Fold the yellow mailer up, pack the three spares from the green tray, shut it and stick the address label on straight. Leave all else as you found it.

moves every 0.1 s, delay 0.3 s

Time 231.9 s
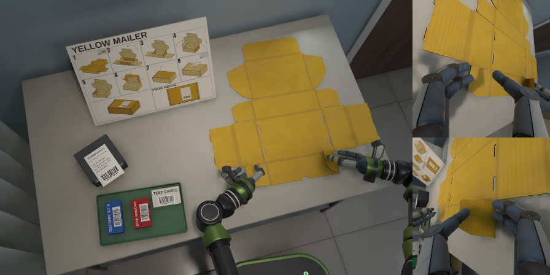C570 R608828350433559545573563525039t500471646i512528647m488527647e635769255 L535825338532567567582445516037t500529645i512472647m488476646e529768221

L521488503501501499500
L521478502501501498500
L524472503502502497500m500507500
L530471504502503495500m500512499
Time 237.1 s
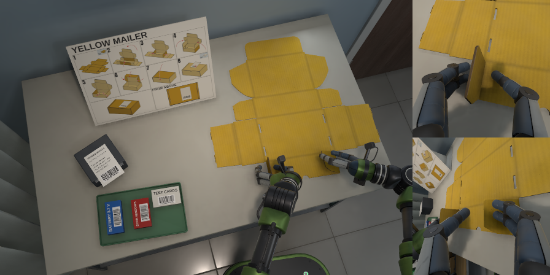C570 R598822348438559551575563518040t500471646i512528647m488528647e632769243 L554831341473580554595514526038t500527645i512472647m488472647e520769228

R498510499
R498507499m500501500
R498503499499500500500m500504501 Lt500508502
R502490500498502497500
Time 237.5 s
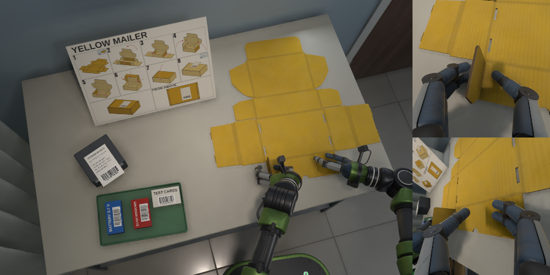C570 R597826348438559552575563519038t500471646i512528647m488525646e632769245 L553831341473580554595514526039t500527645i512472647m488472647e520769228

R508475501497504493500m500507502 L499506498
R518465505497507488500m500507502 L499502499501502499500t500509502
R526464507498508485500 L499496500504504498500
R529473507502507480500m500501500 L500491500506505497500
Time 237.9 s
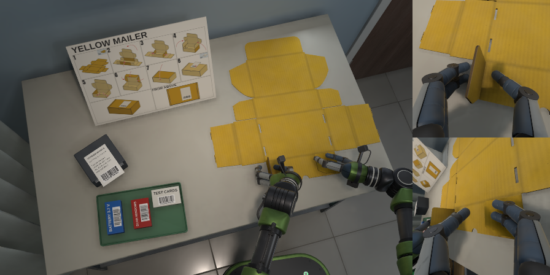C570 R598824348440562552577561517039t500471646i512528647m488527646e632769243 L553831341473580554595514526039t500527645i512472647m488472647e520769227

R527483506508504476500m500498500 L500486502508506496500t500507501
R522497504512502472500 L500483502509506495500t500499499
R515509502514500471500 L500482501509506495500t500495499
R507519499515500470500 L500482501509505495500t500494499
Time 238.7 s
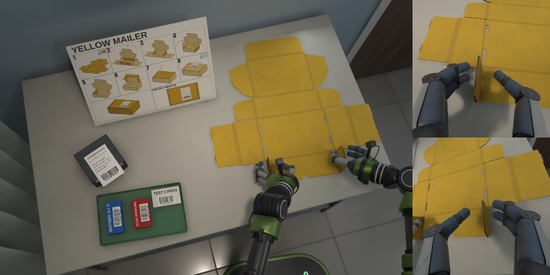C570 R610820351482573566598511515040t500471646i512528647m488528647e632768232 L554824343487573567599502517042t500530646i512472647m488472647e519768221

hold
hold
hold
Rt500506500i500495500m500494500 Lt500494500i500505500m500506500
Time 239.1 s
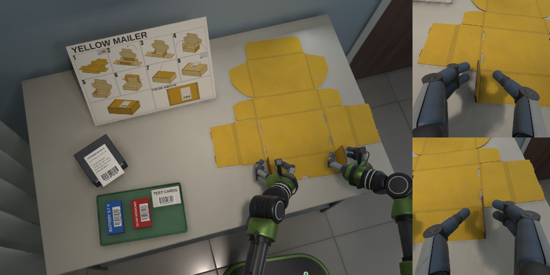C570 R610822351489570570599500516040t500471646i512528647m488528647e633767230 L554822343489571570599500515041t500530646i512472647m488472647e519768219

R499500498500501499500
Ri500495500m500494500 L501499500t500494500i500505500
Rt500506500i500495500m500494500 Lt500494500i500505500m500506500
R500499499500500500500t500506500i500495500m500494500 Lt500494500i500505500m500506500
Ri500495500m500494500 Lt500494500i500505500m500506500
R500499500t500506500i500495500m500494500 Lt500494500i500505500m500506500
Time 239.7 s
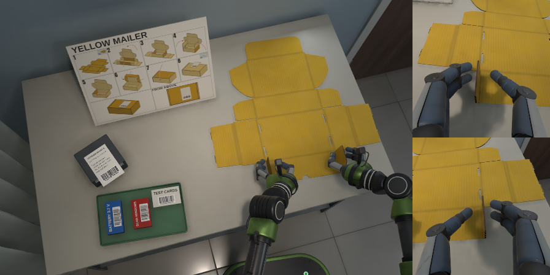C570 R610823351490571570599500515029t500477646i512523647m488523647e633767229 L554822343489571570599500515030t500524646i512476647m488477647e519768219

Rt500506500i500495500m500494499 Lt500494500i500505500m500506500
Rt500506500i500495500m500494499 Lt500494500i500505500m500506500
Rt500506500i500495500m500494500 Lt500493500i500505500m500506500
Rt500506500i500495500m500495500 Lt500493500i500505500m500506500
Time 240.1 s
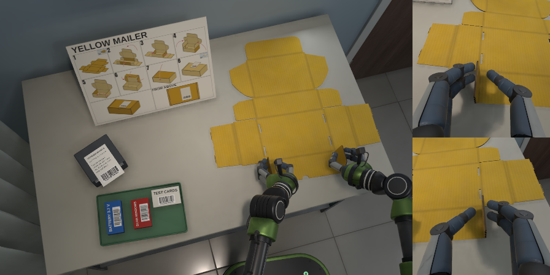C570 R610822351490571570599500515016t500483646i512517647m488516647e633767229 L554822343489571570599500515017t500517646i512482647m488484647e519768220

Rt500506500i500495500m500495500 Lt500493500i500506500m500506500
Rt500505500i500495500m500494500 Lt500495499i500506499m500506499
R499499497t500501500i500495500m500499500 L499500497t500499499i500506500m500502499
R493499488i500497500 L492500489500501500500t500497499i500501500m500503499
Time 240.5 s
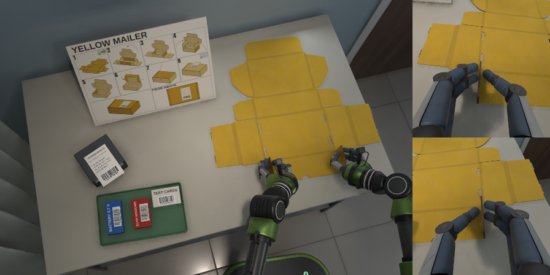C570 R610822351489571570599500515003t500490646i512512647m488510647e633767230 L554822343489571570599500515003t500509646i512488647m488490647e519768220

R486500477500501500500t500511495i500494497m500491496 L485500480t500488494i500506497m500509496
R480500469500502500500t500520490i500488494m500484493 L479500472500502500500t500479489i500513493m500516493
R478499467499502500500t500526485i500483491m500479490 L478499470499502500500t500474485i500519490m500520490
R483498479493501499500t500524485m500479489 L484498481493502499500t500476486
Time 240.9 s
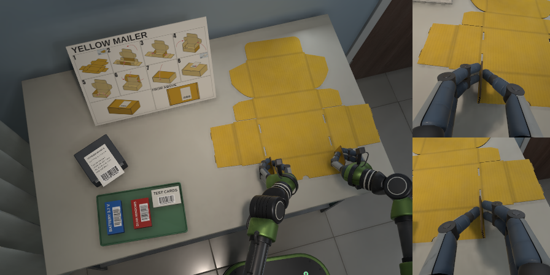C570 R609822349490571570599500515001t500491646i512508647m488509648e634766227 L553822342490571570599500515000t500508646i512491647m488491647e519767217

R489496495485500498500t500523486m500479489 L490496496485501498500m500520490
R494496509477500497500i500482491 L495496510477500497500
R497497517472500496500 L496497518472499496500
R497498520468500495500 L496498521469499495500
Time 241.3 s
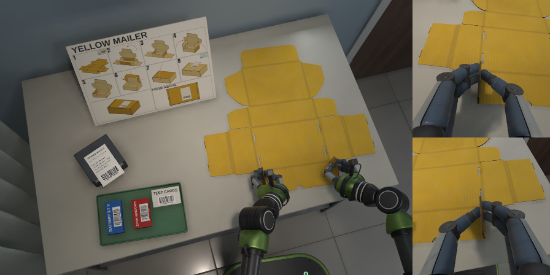C570 R603822340491573568599500513000t500494645i512508646m488509647e638765223 L547822334492573568599500513000t500505645i512491646m488492647e520766211

R498499521466501495500 L496498521467500495500
R498500521465501494500 L496500520465500495500
R498503522464500494500 L496502522464500495500
R497506523463500494500 L496505523463500495500
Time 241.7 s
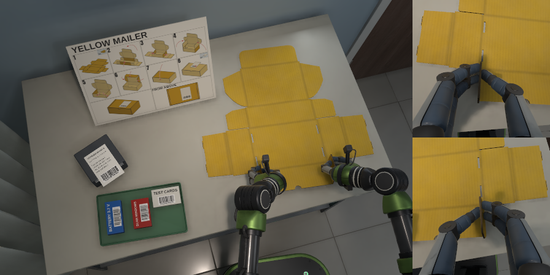C570 R601821345494590544599500513000t500494645i512508646m488509647e635769241 L546821338495590544599500513000t500505645i512491646m488492647e523769229

R497509523463500494500i500484493 L496507523463500495500
R498512521469500495500 L496509521470500495500
R498514518478500497500 L496511518478500497500
R499516515486500498500 L498513515486500498500
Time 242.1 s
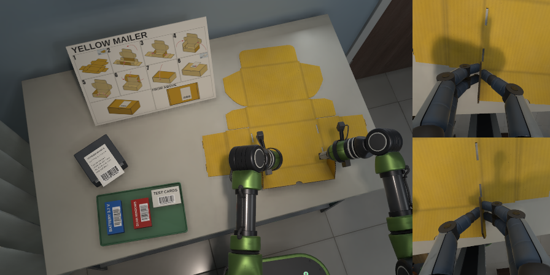C570 R601821351499600507599500513000t500494645i512507645m488508647e631768268 L545821345499600508599500513000t500505645i512491646m488492647e524767256

R499518512491500499500 L499514512491500499500
R499520510493500499500t500522488i500482491 L499516511493500499500
R499521509494500499500 L499517510495500499500
R499521507495500500500 L499517509496500499500
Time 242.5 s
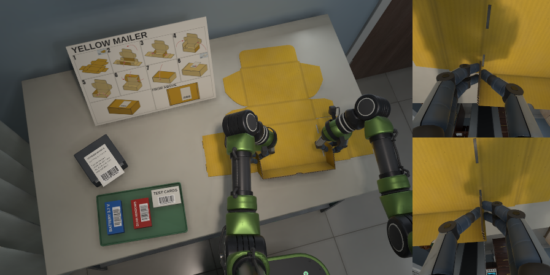C570 R600824357503598482599500513000t500495644i512508646m488509646e628763285 L544824351502598483599500513000t500505645i512491646m488492647e524762273

R500517506496500500500 L499514507497500499500
R500513503 L500510504t500478487i500520490
hold
hold
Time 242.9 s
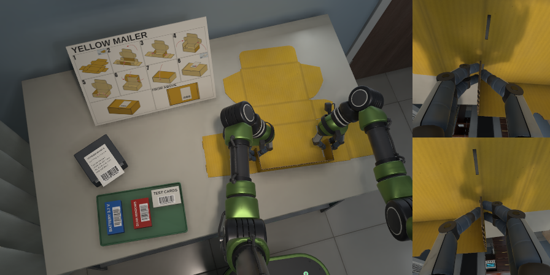C570 R600829361504597475599499513000t500495644i512509647m488509646e627759293 L543829354503597476599500513000t500505645i512490647m488492647e524758281

hold
L500503500500499500500
hold
hold
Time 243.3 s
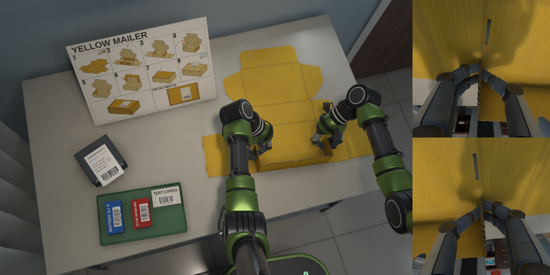C570 R600830361504596474599500513000t500495644i512509647m488509646e627758295 L543830354503597474599500512000t500505645i512490647m488492647e524757282

L501502500501500500500
R501502498502500501500t500511495i500490496m500489496 L501499499502500500500t500489495i500511496m500511496
R501496496504500501500t500499500i500499500m500499500 L501493498504500500500t500499500i500501500m500501500
R502492495505500501500t500499500i500501500m500501500 L502489496505500501500t500502500i500499500m500499500
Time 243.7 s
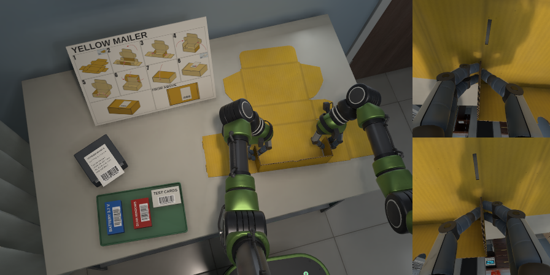C570 R600830361504596473599500513000t500495644i512509647m488509646e627758295 L543830354503596474599500513000t500505645i512490647m488492647e524757283

R502489493505501501500t500498500i500503500m500503500 L502487494506500501500t500502500i500497500m500498500
R502487501506501501500t500497500i500504500m500504500 L500485500506500501500t500503499i500496499m500497499
R501483516508500502500t500491500i500508500m500508500 L494482515508500501500t500509499i500492499m500493499
R504482533511501503500t500481500i500515499m500515500 L492482531510499500500t500518500i500485500m500484499
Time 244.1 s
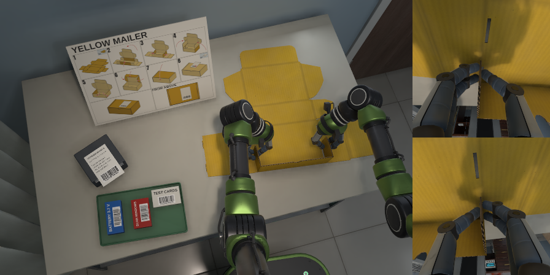C570 R600828361503597477599500513001t500492645i512510647m488511647e628760291 L543828354503597478599500513001t500508645i512489647m488490647e524760278

R509486545513503505500t500481500i500515499m500515500 L492486542512498498500t500519500i500485500m500484500
R514493546516506509500i500511500 L496492543515496495500i500490500
R516497542520508513500t500494500 L501495538520494492500t500507500
R517498536524509516500m500502500 L507496532524493490500m500498500
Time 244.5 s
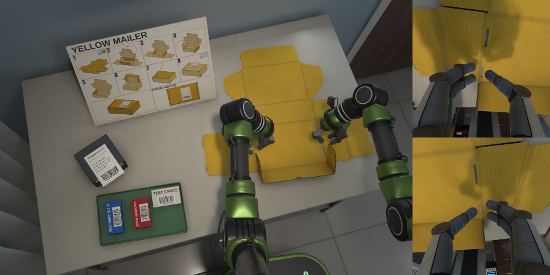C570 R601823368501599487599501512028t500477645i512522646m488523647e628760292 L542823362503599488599499514028t500522645i512476647m488478646e523759280

R517498532526511518500 L512496527527492488500
R517498531527511518500 L515496525528492488500
R517500532527512518500 L517498524528491488500
R516502533528512518500 L518499524527491488500
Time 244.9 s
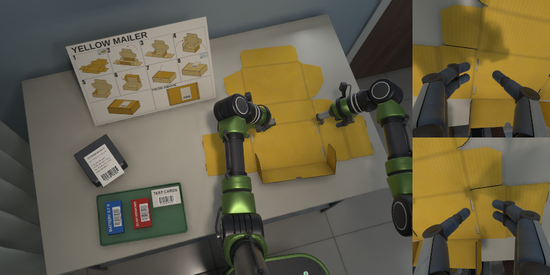C570 R606823382485598511599514504039t500471645i512528647m488528647e633761290 L544822374513599511597485518040t500529645i512472647m488472647e522759278

R516502533528512518500 L518499525527491488500
R514502526523510515500 L518499525527492488500
R510501516515507509500 L518499524528492488500
L515499519523493490500
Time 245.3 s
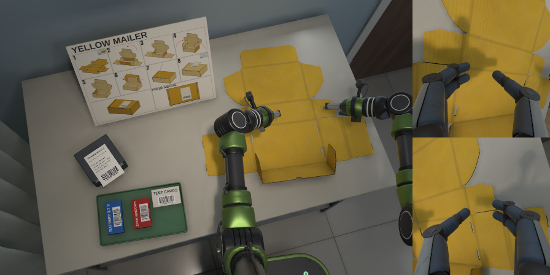C570 R611823393470586542594533499039t500471645i512528647m488528647e636763285 L550821383524588540592466520040t500529645i512472647m488472647e523763271

L509499511515495493500
hold
L501500501
hold
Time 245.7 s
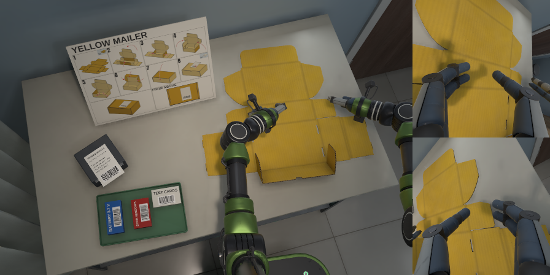C570 R614823398467577555592540498039t500471645i512528647m488528647e638763284 L555820390530572563585450516040t500529645i512472647m488472647e524763269

hold
R500508499500500501500 L500510500501500500500
R500516499 L501521501
R500520499 L501527501
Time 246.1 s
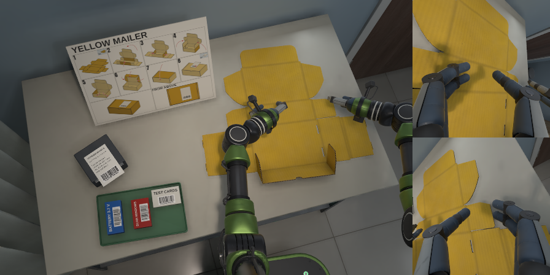C570 R613823398467577555592540498039t500471645i512528647m488528647e638763284 L556820391530570564585449516040t500529645i512472647m488472647e524763269

R498518499 L500524501
R496512499 L500516499
R493505498501500500500
R489502497
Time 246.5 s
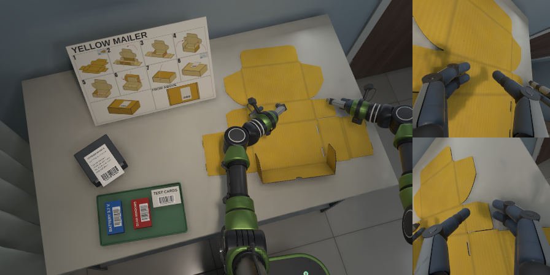C570 R613828398467577555591541498039t500471645i512528647m488528647e638762286 L556827391530570565584449515040t500529645i512472647m488472647e524762273

R486502496 Lm500496501
R487501497m500502501
R490500498m500503501 Lm500494502
R493498498
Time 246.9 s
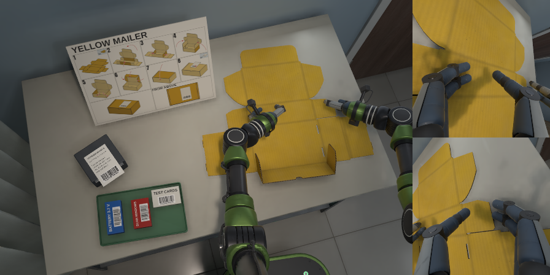C570 R611829398467576556591541499038t500471645i512528647m488526646e637762287 L556828392530569565585449515038t500529645i512472647m488475645e524761275

R495495498500499502500m500499501 Lm500493502
R496491498500498504500m500497501 Lm500493502
R496487497501497505500m500495500 Lm500492502
R496483497501497506500m500492499
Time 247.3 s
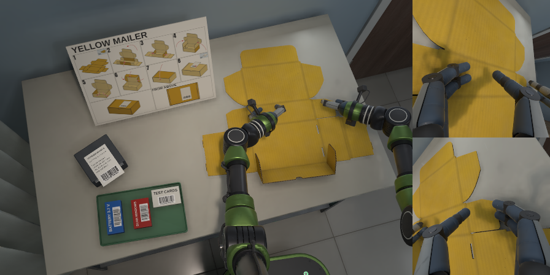C570 R609828398467576556591540499042t500471645i512528647m488533647e636762286 L556828392530570565585449515038t500529645i512472647m488475646e524761275

R495481497501497506500m500490499 Lm500491503
R492480497501497506500m500488498 Lm500490503
R492481497501496506500m500486498
R504488498501496507500m500484497 Lm500490502
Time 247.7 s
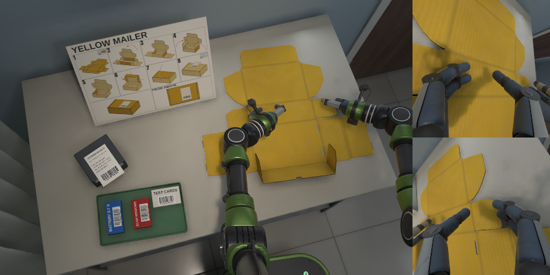C570 R608824397462574556589545502043t500471645i512528647m488536648e637763285 L556828392530570565585449515039t500529645i512472647m488475646e524761274

R520497501502497506500m500495499
R527511503502497506500m500503500 L500504498m500489502
R524523502502497506500 Lm500488502
R512525501501497505500 Lm500487502
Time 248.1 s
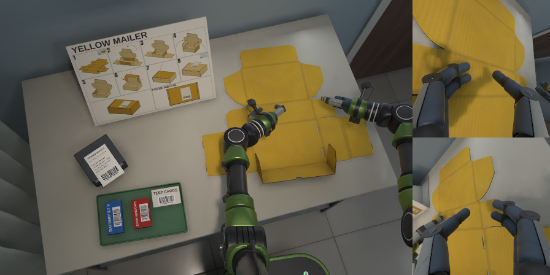C570 R608820397455570555586551506037t500471645i512528647m488523646e638762286 L556828392530570565585449515038t500529645i512472647m488475646e524761274

R500522499501498504500
R487513497 Lm500487502
R479504496m500501500 Lm500486503
R478491495500499501500
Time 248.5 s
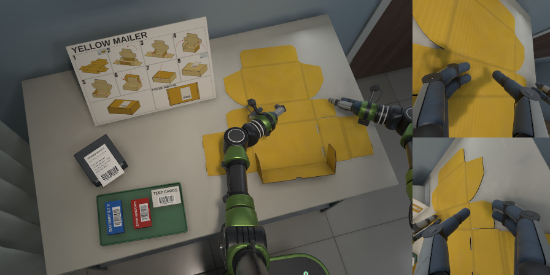C570 R614827397449566555583556510039t500471645i512528647m488527646e642758294 L556828392530570565585449515039t500529645i512472647m488474646e524761274

R479480495
R476474494500498503500 Lm500486502
R471470494501497505500m500488499
R464474493501497506500m500483498
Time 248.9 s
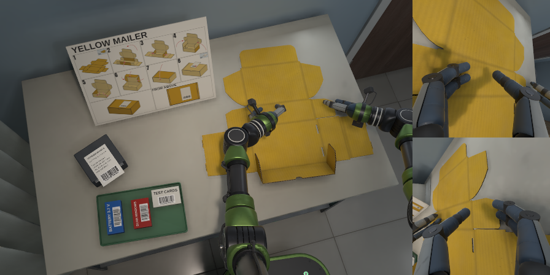C570 R609826396448566555582556510044t500471645i512528647m488538648e640760292 L556828392530570565585449515040t500529645i512472647m488473647e524761274

R462479494502497506500m500493499
R462489492501497506500m500499500
R462497492501497506500
R466507493m500502501
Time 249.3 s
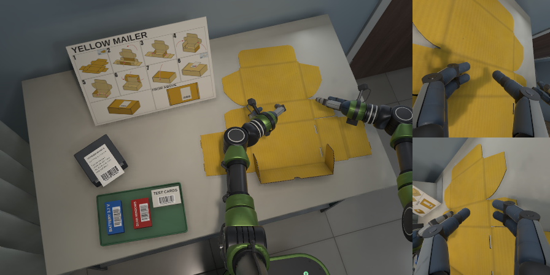C570 R598818395444563554579560513038t500471645i512528647m488526646e637762287 L556828392530570565585449515040t500529645i512472647m488472646e524761274

R470514495
R476518496501499501500m500501500
R482520497 L500502497
R489521498 L495488496499499501500
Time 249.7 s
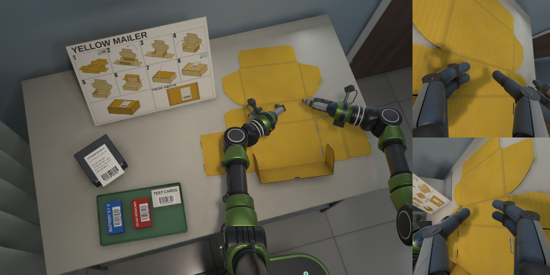C570 R587818393439559553576563516039t500471645i512528647m488527647e634762287 L556828392530570565585449515040t500529645i512472647m488472646e524761274

R494519498 L487473495498498502500
R497514498 L469472493497497503500
R498508497 L453479492497497504500m500503499
R498504498 L441493490497497504500m500509498
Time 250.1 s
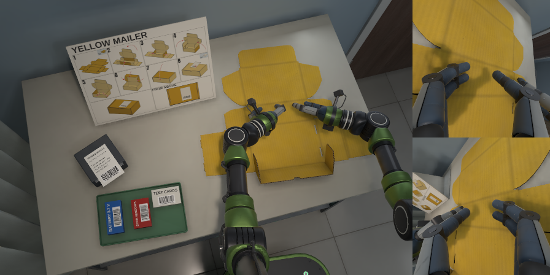C570 R582825393439559553575564517039t500471645i512528647m488528647e632760291 L555826391529571565585451516044t500529645i512472647m488464648e524762272

L436500490497497505500m500511498
L434503491497497505500
L438504492498497505500
L455502494
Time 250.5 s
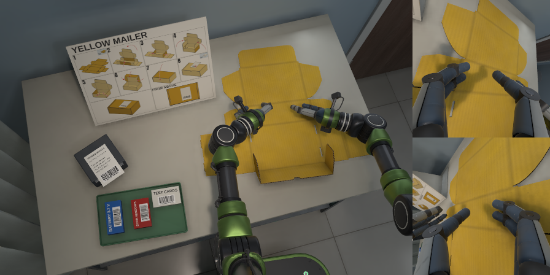C570 R582827393439559553575564517039t500471645i512528647m488527646e632759293 L538821389523574563587455521042t500529645i512472647m488468647e520764268

Rm500502501 L475501495499498502500
Rm500503501 L491500497
hold
hold
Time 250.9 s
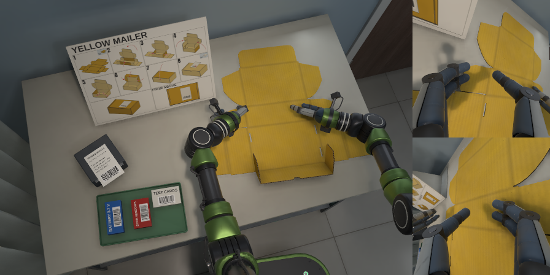C570 R582827393439559553575563517039t500471645i512528647m488526646e632759293 L522822388519576563588459523040t500529645i512472647m488472646e516764267

Rm500504501
R500501498 L498504500
R500504498 L495513500
R500505498m500505501 L494520500
R500505498 L496521499
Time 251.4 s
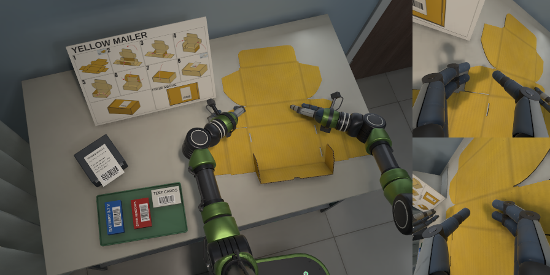C570 R582827393439559553575563517039t500471645i512528647m488526646e632759293 L521822387518576562588459524040t500529645i512472647m488472646e516764267

L499516499
Rm500508502 L501509500
R499504498
Rm500510502
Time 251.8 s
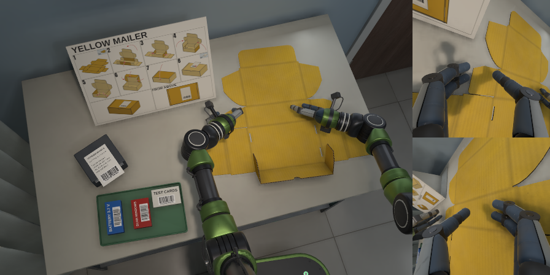C570 R582828393439559553576563517038t500471645i512528647m488524646e632759294 L520828387518576562588459524040t500529645i512472647m488472646e515762270

hold
Rm500511502 Lm500499501
Rm500512502
Rm500513502 L503501500
Rm500514502 L506501501m500498501
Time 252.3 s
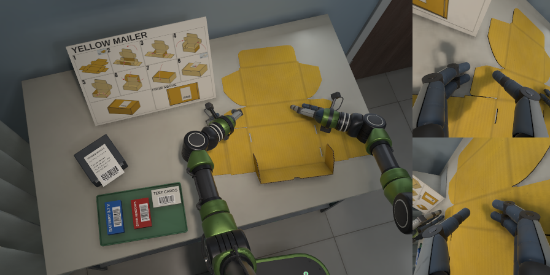C570 R582828393439559553576563517037t500471645i512528647m488524646e632759294 L520829388518576562588459524039t500529645i512472647m488473646e515762271

L511501501
Rm500515502 L514501502m500497501
Rm500516502 L513501501
L511500501
Rm500517502 L507497500500501499500m500498501
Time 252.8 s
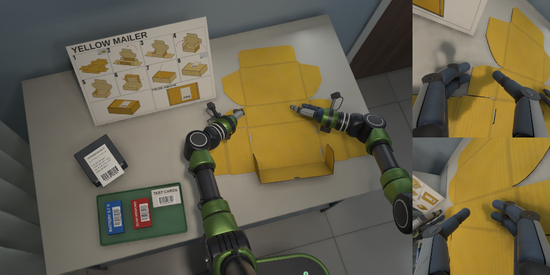C570 R582828393439559553576563517038t500471645i512528647m488525646e632759294 L522829388518576562588459524039t500529645i512472647m488473646e516762271

L505494499500501498500
Rm500517502 L503491499501502497500m500503500
L503487499502502496500m500505499
Rm500518503 L504483499503503495500m500508499
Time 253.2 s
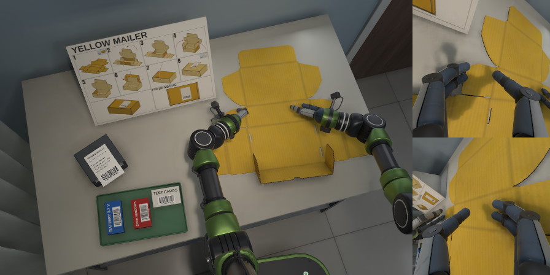C570 R582828393439559553576563517038t500471645i512528647m488525646e632759294 L524828388518576562588459524043t500529645i512472647m488466648e516763270

Rm500519503 L505481499503503495500m500510498
L508480499503503494500m500511498
Rm500520503 L508481499503503494500m500513498
Rm500520502 L496487498503504494500m500515497
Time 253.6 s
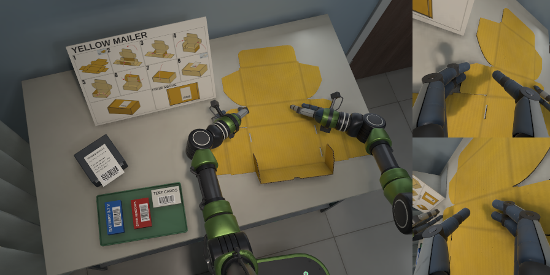C570 R582828393439559553576563517038t500471645i512528647m488526646e632759294 L525824388523574564587455521044t500529645i512472647m488464648e516763269

L482497496503504494500m500516497
Rm500521502 L476512495503504494500m500516497
L478522496503503494500m500504499
L486521497m500495501
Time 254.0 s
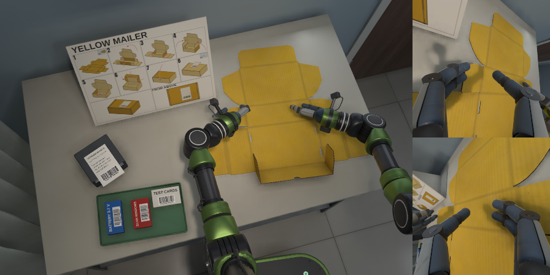C570 R582827393439559553576563517038t500471645i512528647m488526646e632759294 L524819387529570565585450516039t500529645i512472647m488474646e515763269

Rm500522503
Rm500523503 Lm500494501
hold
Rm500524502
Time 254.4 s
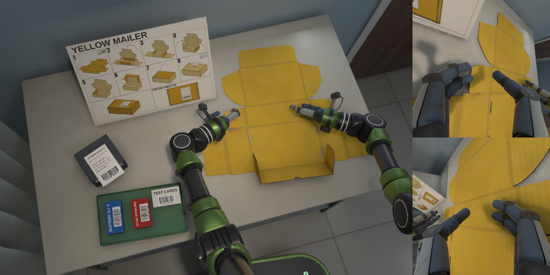C570 R582827393439559553576563517038t500471645i512528647m488526646e632759294 L519825387535567566583445512038t500529645i512472647m488475646e511760274

hold
Rm500524502
Rm500525502
hold
L500501501
Rm500526502
hold
L501500500
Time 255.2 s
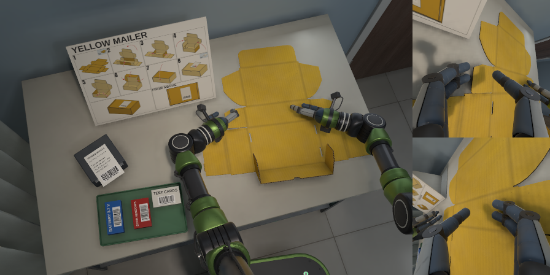C570 R582827393439559553576563517038t500471645i512528647m488526646e632759294 L519825386535567566583445512040t500529645i512472647m488473646e510760274

Rm500527502
hold
L502503500
L504508500
Rm500528501 L507510501
L510508501
